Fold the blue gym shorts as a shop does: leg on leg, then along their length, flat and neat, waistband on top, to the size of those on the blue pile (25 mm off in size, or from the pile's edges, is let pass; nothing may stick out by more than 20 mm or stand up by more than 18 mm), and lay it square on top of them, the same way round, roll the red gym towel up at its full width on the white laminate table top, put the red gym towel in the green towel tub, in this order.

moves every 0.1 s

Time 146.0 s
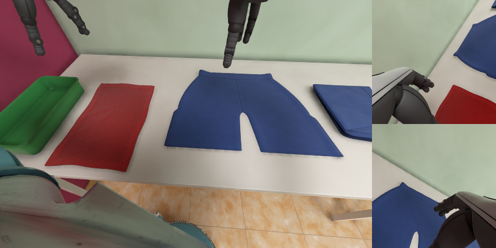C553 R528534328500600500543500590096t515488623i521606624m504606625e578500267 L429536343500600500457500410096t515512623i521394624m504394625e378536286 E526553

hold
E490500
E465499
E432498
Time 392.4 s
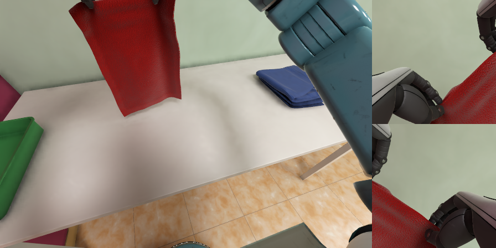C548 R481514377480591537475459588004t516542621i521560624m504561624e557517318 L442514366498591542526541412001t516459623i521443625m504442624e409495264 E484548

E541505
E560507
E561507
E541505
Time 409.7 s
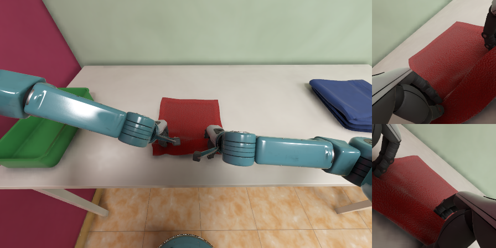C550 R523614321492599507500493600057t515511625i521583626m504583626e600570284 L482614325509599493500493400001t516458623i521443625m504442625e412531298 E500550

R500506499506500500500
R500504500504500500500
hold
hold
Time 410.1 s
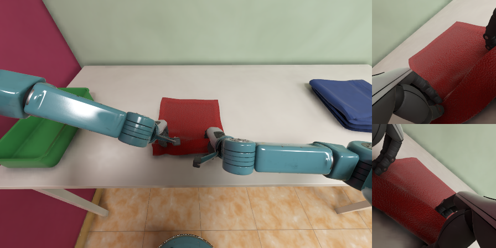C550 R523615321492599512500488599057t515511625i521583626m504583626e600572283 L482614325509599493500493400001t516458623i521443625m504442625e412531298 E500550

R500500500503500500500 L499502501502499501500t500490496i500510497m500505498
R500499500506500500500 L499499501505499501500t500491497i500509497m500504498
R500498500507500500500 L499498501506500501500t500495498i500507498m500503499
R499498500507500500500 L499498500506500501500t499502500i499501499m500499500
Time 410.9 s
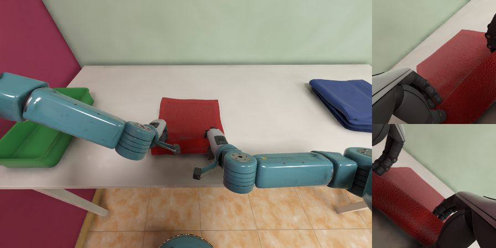C550 R522613321491595531499469595058t515510625i521583626m504583626e601574281 L482611325508599508501508400016t515469624i521438625m504437625e413532298 E500550

R500498498508500500500e500502499 L500496497502500500500t500506500i500494500m500495500
R500498498508500500500 L500496495t500502500i500497500m500498500
R500497499508500500500 L500497495501500500500t500505500i500494500m500495500
R500498498508500500500 L501498494502500500500t500503500i500498500m500497500
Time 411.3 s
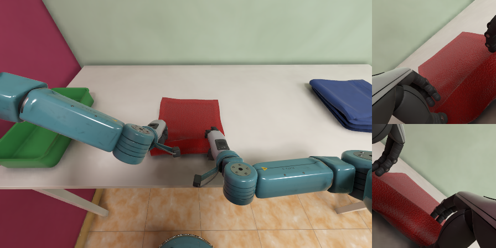C550 R522612321491591542499458591058t515510625i521583626m504583626e601575280 L482609323508599510501510401026t515473624i521432625m504433625e413531298 E500550

R500499497508500500500 L500498494t500506500i500495500m500494500
R500499498508500500500 L500499494502500500500t500503500i500498500m500498500
R500500498505500500500 L500500494503500500500t500506500i500494500m500495500
R500500498 L500501493504500500500t500503500i500498500m500498500
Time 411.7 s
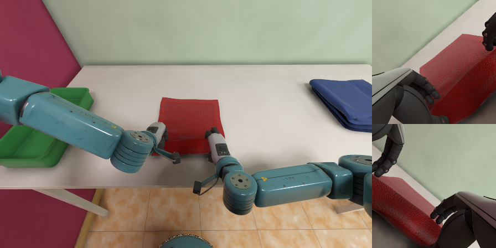C550 R523611320491586550499450587058t515510625i521583626m504583626e600577278 L482609321508599514501514401036t515479624i521428625m504428625e413532298 E500550

R500500497501500500500 L500501494505500500500t500506500i500494500m500494500
R500500496 L500502493505500500500t500502500i500498500m500497500
R500500496501500500500 L500503493505500500500t500506500i500494500m500494500
R500500497 L500502494505500500500t500502500i500498500m500498500e507506502
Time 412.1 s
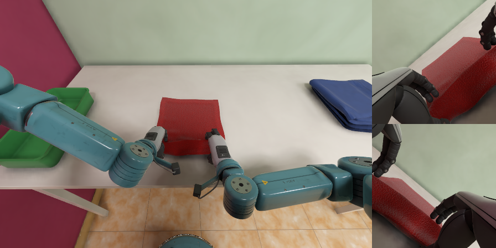C550 R523611318491586551499449586058t515510625i521583626m504583626e600578278 L482610318508597522501522402046t515483624i521423625m504422625e414535298 E500550

R500500498499500500500 L500502495505500500500t500505500i500495500m500496500e508505502
R500501498497500500500 L500503495504500500500t501502500i500498500m500498500e507505502
R500501498496500500500 L500504496504500500500t501504500i500497500m500497500
R500501499494500500500 L500504496504500500500
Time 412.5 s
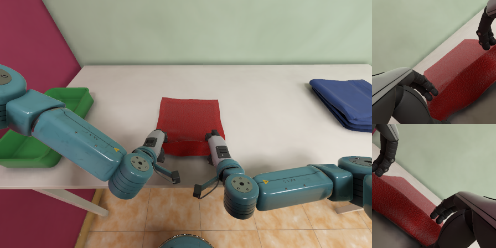C550 R522612317491588547499453588058t515510625i521583626m504583626e600578278 L482611316508596528501528404053t515487624i521419625m504419625e417537299 E500550

R500501499493500500500 L500505496503500500500i500498500m500498500
R500501499493500500500 L500506497503500501500t500502500i500498500m500498500
R500502500493500500500e500495504 L500507498503500500500
R500503500494500500500 L500506498503500500500
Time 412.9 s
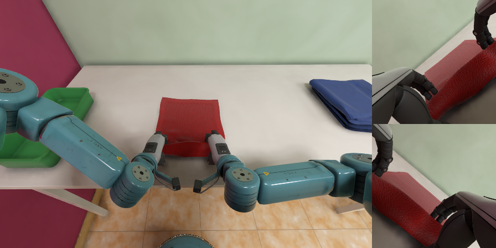C550 R522612317491592538499462593058t515510625i521583626m504583626e600577279 L482613315508594532501532405057t515489624i521417625m504417625e419541300 E500550

R500502500496500500500 L500504498502500500500
hold
Lt500502500
Rt501499500
L500502500
Rt501498500
R500501501 Lt500503500
Rt500498499 Lt500504501
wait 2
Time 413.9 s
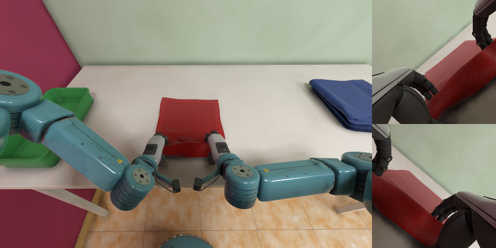C550 R523613317491593535499465594058t515510624i521583626m504583626e601576279 L482613315508594534501534406056t515488625i521417625m504417625e419542300 E500550

hold
Lt500505500
Rt500501501m500499500 Lt500501500i500502500m500502500
R500501501t500506501i500497500m500498500 L500503502501500500500t500498499i500503500m500501500
R500501502501500500500t500509500i500495499m500497499 L500503503502500500500t501494499i500505500m500502500
R500501503t500511499i500494499m500496499 L499503505t501490499i499507500m500503500
R500500502501500500500t500507499 L499502505502500500500t500493500i500505500m500504500e498506498
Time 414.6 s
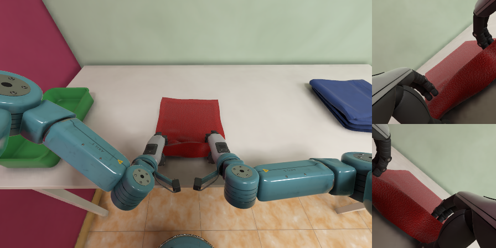C550 R523613317491593536499464593048t515517624i521579625m504581625e601576279 L482613316508593535501535406049t515484624i521421625m504419625e419543300 E500550

R500499502502500501500t500508499i500494500m500495500 L500501505503500500500t500492499i500506499m500505499e498506498
R500500503t500506499i500494500m500495500 L500500504t500496500m500505500
R500500503499501500500t500506500i500494500m500495500 L500500504500500500500t500493499i500506499m500505499
R500500504497501500500t500505500i500496500m500496500 L500500505498500500500t500494499i500505500m500505500
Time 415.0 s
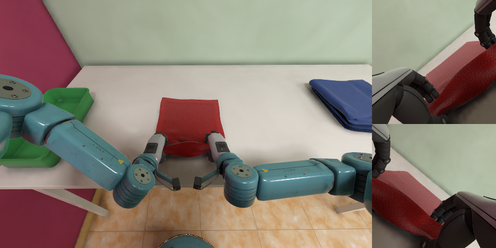C550 R522613319491593537500463593032t516526623i521571625m504574625e601576279 L482614318508593537501537407033t516475623i521429624m504426625e418544299 E500550

R499499505496500500500t500503500m500496500 L500499506496500500500t500494499i500505500m500504500
R500499505495500500500t500502500i500497500m500496500 L500499505494500500500t500496500i500504500m500504500
R500499506492500500500i500498500 L500499506492500500500t500496500i500504500m500504500
R500498507489500500500t500502500i500498500m500498500 L500499506489500500500t500496500i500503500
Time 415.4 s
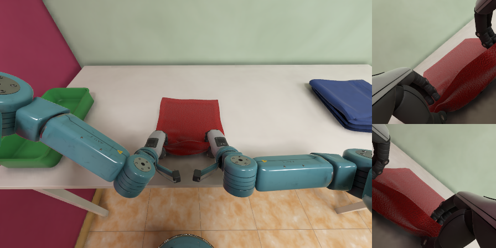C550 R522613321491595529500471596025t516529623i521568625m504570625e600574281 L482614320508595529501529404022t516469623i521435624m504431624e416541299 E500550

R500498507487500500500t500503500i500497500m500498500e500488510 L500498507487500500500t500496499i500504499m500504499
R500498507486499500500t500504500m500497500 L499498507486500500500t500496499e493482498
R500498508484500500500t500506499i500496499m500496500 L500498507484500500500i500503500m500503500
R500498508484500500500t500506498i500496499m500496499 L500497507483500500500t500497500
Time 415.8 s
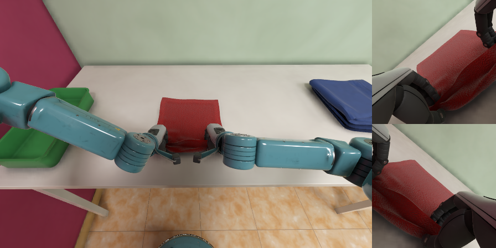C550 R522612323491599509500491600018t516533623i521565625m504567625e600569285 L482613322508599508501508400014t516466622i521438624m504434624e413534298 E500550

R500498508484500500500i500496499m500497499 L500498508483500500500i500502500m500502500
R501499508483500500500t500503500m500498500 L500499507483500500500t500497500i500503500m500503500
R500499507483500500500t500502500i500498500 L500499507483500500500t500496499m500503500
R500499506483500500500t500503500i500498500m500498500 L500499507483500500500i500503499e503490501
